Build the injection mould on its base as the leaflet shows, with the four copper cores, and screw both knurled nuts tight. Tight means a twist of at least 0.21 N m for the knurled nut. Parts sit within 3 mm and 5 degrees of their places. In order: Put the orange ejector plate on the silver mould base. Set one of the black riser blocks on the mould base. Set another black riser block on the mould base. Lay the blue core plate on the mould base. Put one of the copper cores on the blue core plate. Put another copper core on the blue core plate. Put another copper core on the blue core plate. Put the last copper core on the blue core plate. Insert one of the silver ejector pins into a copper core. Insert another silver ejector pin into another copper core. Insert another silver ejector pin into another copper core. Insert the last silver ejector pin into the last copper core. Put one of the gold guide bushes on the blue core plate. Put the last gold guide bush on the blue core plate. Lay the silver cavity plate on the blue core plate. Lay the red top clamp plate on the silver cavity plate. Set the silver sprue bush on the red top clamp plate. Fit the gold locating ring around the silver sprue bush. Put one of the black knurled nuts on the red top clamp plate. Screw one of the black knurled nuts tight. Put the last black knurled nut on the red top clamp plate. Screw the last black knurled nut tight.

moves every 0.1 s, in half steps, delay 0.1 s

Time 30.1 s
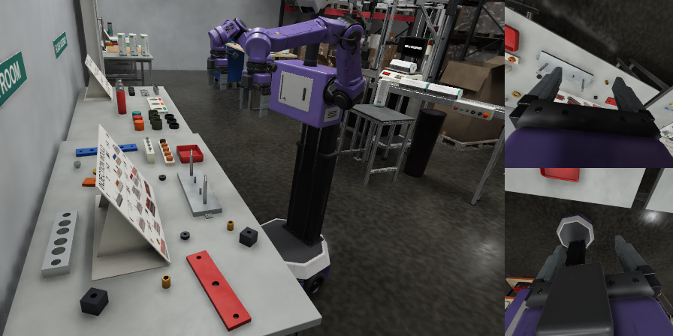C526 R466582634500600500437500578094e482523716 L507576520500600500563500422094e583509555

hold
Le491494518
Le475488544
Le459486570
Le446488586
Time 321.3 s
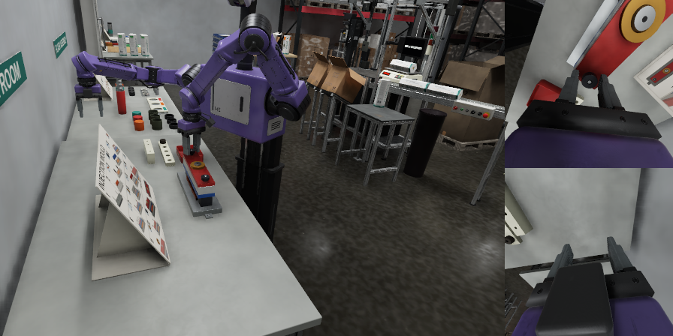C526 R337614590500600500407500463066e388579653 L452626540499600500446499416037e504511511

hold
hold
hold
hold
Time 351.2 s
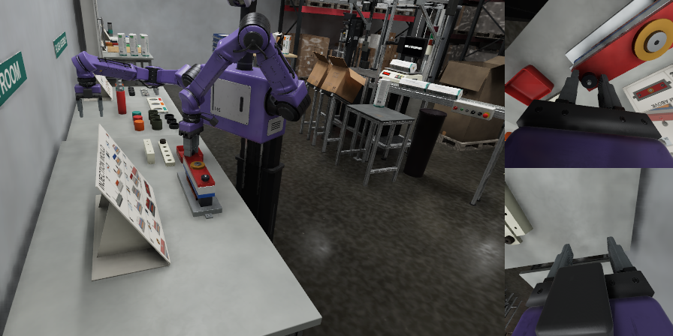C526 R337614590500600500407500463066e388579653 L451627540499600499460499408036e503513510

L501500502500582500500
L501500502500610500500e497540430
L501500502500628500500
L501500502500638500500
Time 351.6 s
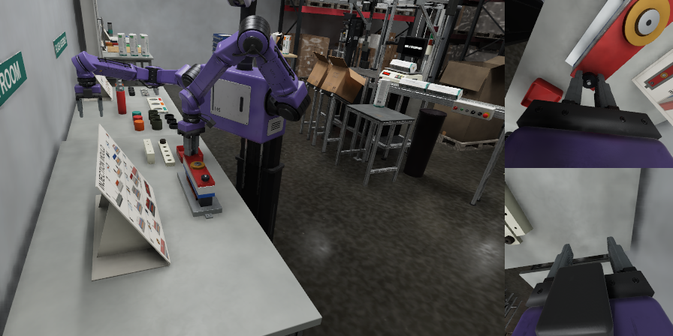C526 R337614590500600500407500463066e388579653 L451627540499600499432499427025e503515505

L501500502502642499500
L501500502502642499500e498566426
L501500502502642499500
L500500500500642500500
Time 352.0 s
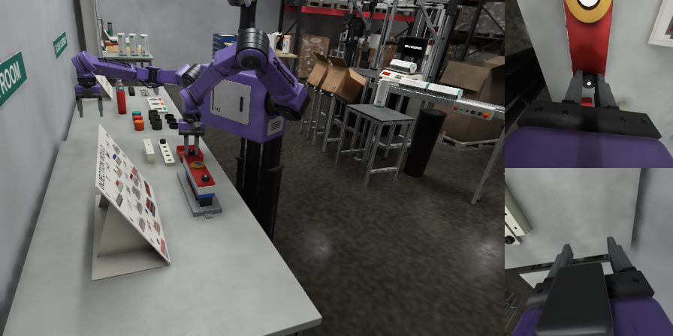C526 R337614590500600500407500463066e388579653 L452627540499600500400499491025e503524493

L500500500500642500500e500570443
L500500500500642500500
L500500500500642500500
L500500500502642499500e498570460
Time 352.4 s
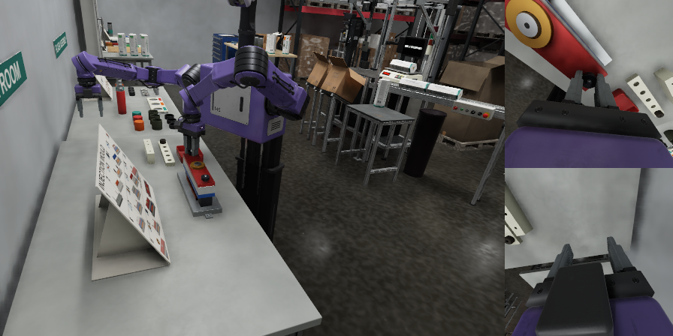C526 R337614590500600500407500463066e388579653 L452627540500600500427500568025e502536483

L500500500502642499500
L498500501502642499500
L498500501503642500500e500568472
L498500501503638500500
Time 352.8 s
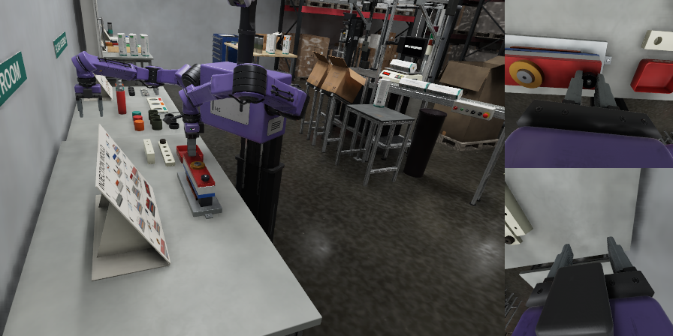C526 R337614590500600500407500463066e388579653 L452627540501600500493500600025e502546478

L498500501503626500500e502564477
L500500503503610500500
L500500503503596500500
L500500503500586500500
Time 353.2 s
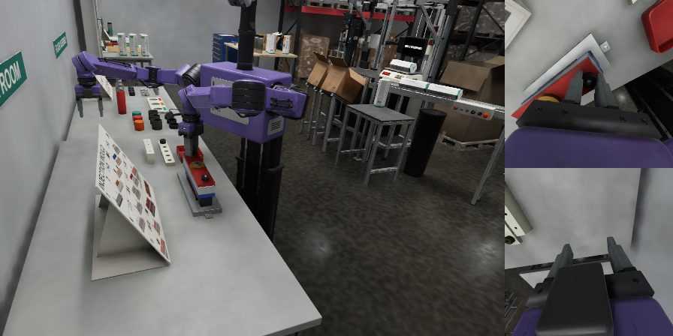C526 R337614590500600500407500463066e388579653 L452627540501600500555500584025e502554476

L500500503500562500500
hold
hold
hold
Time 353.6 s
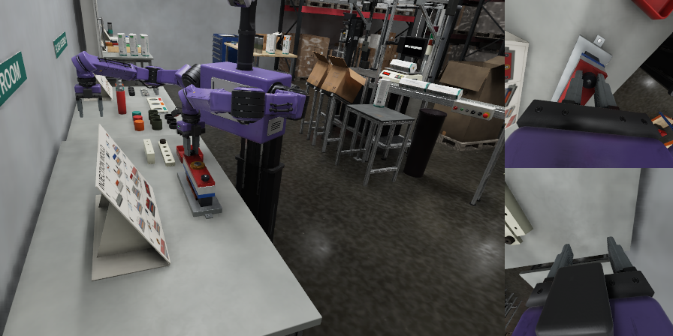C526 R337614590500600500407500463066e388579653 L452627540501600499577500563026e502557475

hold
hold
L501500502502502499516
hold
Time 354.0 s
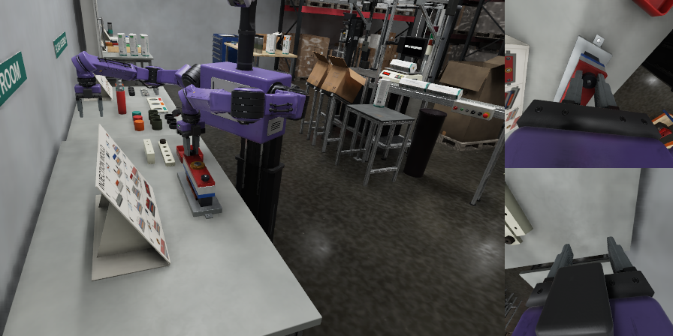C526 R337614590500600500407500463066e388579653 L452627540501600499578500562026e502557475

hold
hold
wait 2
L500482500e503498497
L502464499
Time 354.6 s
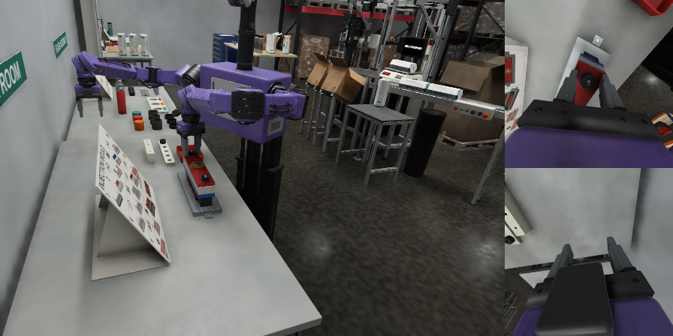C526 R337614590500600500407500463066e388579653 L452627540502600500579499562042e502557475

L509436492
L523418481
L545410460
L568412441
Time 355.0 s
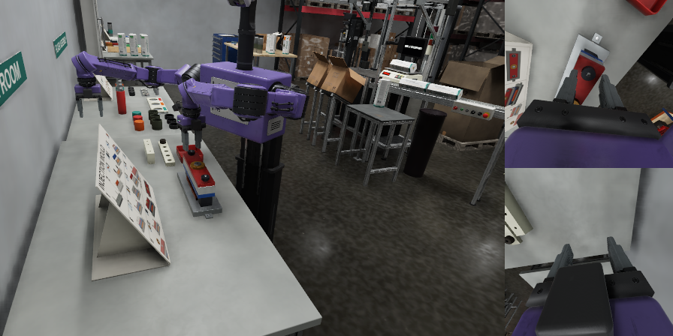C526 R337614590500600500407500463066e388579653 L453618539501600500579499562042e507551473

L588424424e626466455
L599436416e642482455
L594454419
L583466428
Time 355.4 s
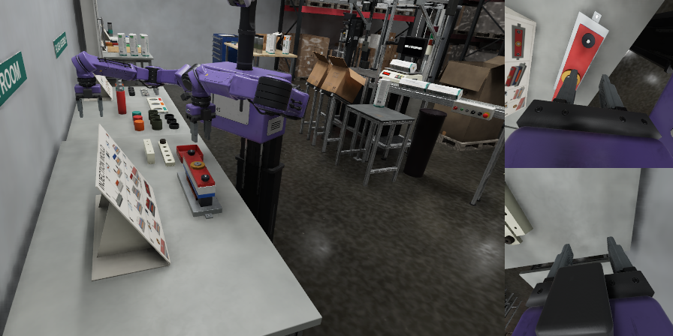C526 R337614590500600500407500463066e388579653 L466606528500600500579499562042e527547467

L565478446
L548486460
L534492472
L523494478
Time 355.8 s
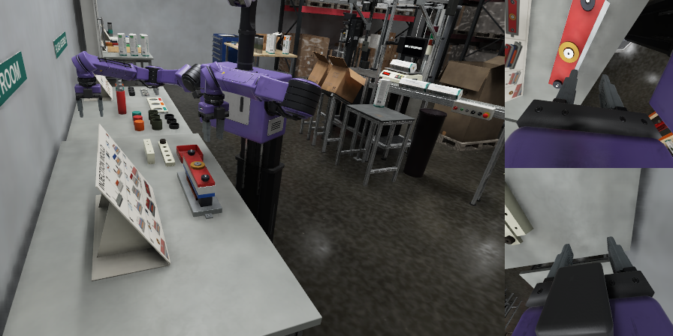C526 R337614590500600500407500463066e388579653 L476603519501600500579499561042e540547465

L516496484
hold
hold
hold
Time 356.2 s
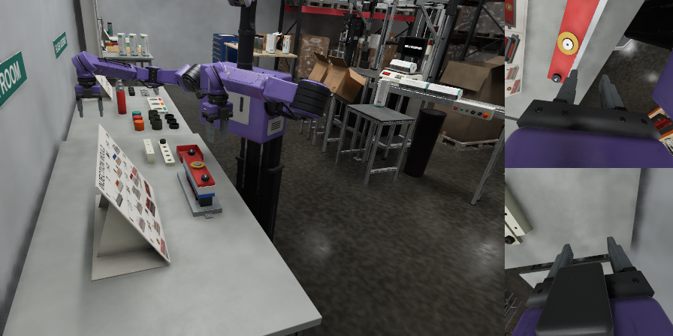C526 R337614590500600500407500463066e388579653 L478602517501600500579499562042e543547465

hold
hold
hold
hold
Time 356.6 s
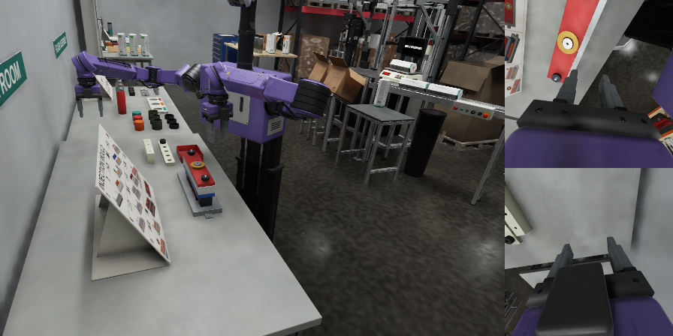C526 R337614590500600500407500463066e388579653 L478602517502600500579499562042e543547465

hold
hold
hold
hold
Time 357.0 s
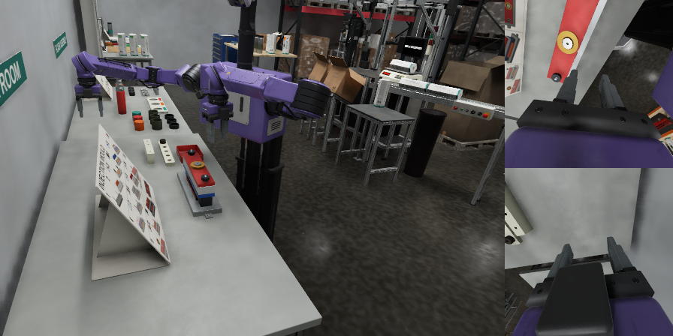C526 R337614590500600500407500463066e388579653 L478602517501600500579499562042e543547465

done
